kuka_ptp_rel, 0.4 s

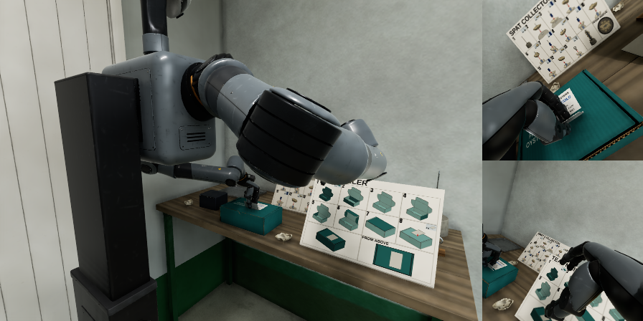R joints -51 57 26 123 -61 29 134, 397 -331 335, 34 40 -85, 89 17 43, 76, tips 17 0 124, 28 93 125, 6 93 125, -13 40 66. L joints 24 28 -58 95 2 -68 69, 540 54 100, -3 -1 -100, -100 -2 3, 5, tips 16 -35 123, 24 -56 125, 6 -57 125, -13 -41 63. Torso joints 857. Base. Camera -345 -585 501, 77 61 -18, 62 -78 -1

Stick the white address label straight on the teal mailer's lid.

R: PTP_REL {A1 -0.38, A2 -0.45, A3 0.29, A4 0.29, A5 0.03, A6 0.19, A7 -0.27}
R: GRIP(76.1)
L: PTP_REL {A1 1.40, A2 -0.77, A3 1.23, A4 -0.37, A5 6.22, A6 -3.36, A7 -3.17}
L: GRIP(27.8)
L: SET_thumb({thumb_x 1.1, thumb_y 10.4, thumb_z -0.2})
L: SET_index({index_x 0.7, index_y -6.2, index_z -0.3})
L: SET_middle({middle_x 0.0, middle_y -7.1, middle_z -0.1})
L: SET_ring({ring_x 0.0, ring_y 0.6, ring_z 2.0})
